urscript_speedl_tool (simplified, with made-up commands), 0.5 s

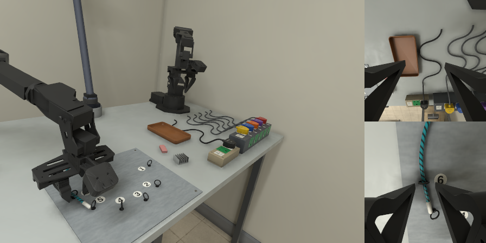R -194 350 388, -10 99 13, 64 -3 77, 34. L 18 192 916, 0 100 -1, 74 1 67, 66. Camera 368, 5 34 94, 99 -13 0

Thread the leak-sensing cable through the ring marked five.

right: speedl(in_tool([-0.007, 0.000, 0.000, 0.00, 0.11, 0.02]), a=5)
right: rq_move(127)
left: speedl(in_tool([0.000, 0.000, 0.000, 0.00, 0.00, -0.01]), a=5)
left: rq_move(0)
